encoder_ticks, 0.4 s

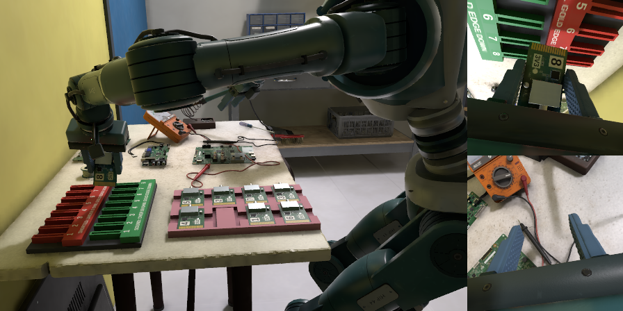R joints 59 54 -69 118 -150 79 74, 532 -242 842, 68 -12 -72, -19 -98 -2, 58. L joints 82 52 -95 81 98 -54 -37, 581 259 801, 29 -35 -89, 87 48 10, 49. Torso joints 300. Base. Camera -43 876 1116, 42 -84 -33, -90 -44 -2
2720,2660,1257,3387,346,2947,2894,58,2985,2638,971,2973,3162,1437,1628,49,300,0,0,2048

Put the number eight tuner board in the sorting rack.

2720,2660,1258,3387,346,2947,2894,58,2891,2580,1085,2768,3367,1507,1348,39,300,0,0,2048
